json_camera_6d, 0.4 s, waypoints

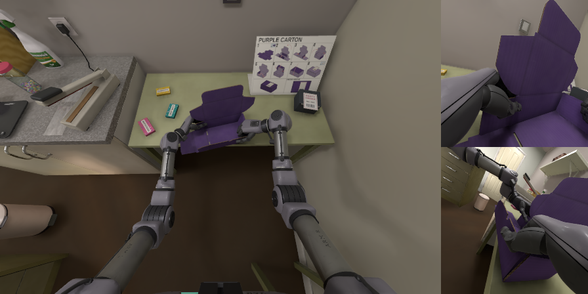R 108 -52 786, -34 38 86, -92 -31 -22, 0, tips 56 68 103, 20 31 97, 5 35 108, -10 40 112, -28 48 105. L -84 -129 797, 82 -4 57, 10 99 -8, 0, tips 16 -42 124, 21 -56 124, 5 -51 124, -11 -46 119, -29 -52 109. Base. Head 0 66. Camera 1511, 0 -41 -91
{"right": {"position": [0.108, -0.052, 0.786], "rotation": [-0.186, 0.869, -0.459, -0.924, -0.314, -0.220], "gripper": 0.000, "thumb": [0.056, 0.068, 0.103], "index": [0.020, 0.031, 0.097], "middle": [0.005, 0.035, 0.108], "ring": [-0.010, 0.040, 0.112], "little": [-0.028, 0.048, 0.105]}, "left": {"position": [-0.084, -0.129, 0.797], "rotation": [0.559, -0.122, -0.820, 0.100, 0.992, -0.080], "gripper": 0.000, "thumb": [0.016, -0.042, 0.124], "index": [0.021, -0.056, 0.124], "middle": [0.005, -0.051, 0.124], "ring": [-0.011, -0.046, 0.119], "little": [-0.029, -0.052, 0.109]}, "base": [0.000, 0.000, 0.000], "head": [-0.001, 1.151]}

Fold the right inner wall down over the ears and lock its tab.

{"right": {"position": [0.116, -0.051, 0.787], "rotation": [-0.208, 0.864, -0.458, -0.921, -0.331, -0.206], "gripper": 0.000, "thumb": [0.054, 0.070, 0.101], "index": [0.020, 0.026, 0.087], "middle": [0.005, 0.028, 0.100], "ring": [-0.010, 0.035, 0.108], "little": [-0.027, 0.040, 0.103]}, "left": {"position": [-0.093, -0.132, 0.796], "rotation": [0.568, -0.118, -0.814, 0.105, 0.992, -0.070], "gripper": 0.000, "thumb": [0.021, -0.081, 0.100], "index": [0.019, -0.037, 0.115], "middle": [0.005, -0.043, 0.119], "ring": [-0.011, -0.045, 0.119], "little": [-0.029, -0.052, 0.109]}, "base": [0.000, 0.000, 0.000], "head": [-0.001, 1.151]}
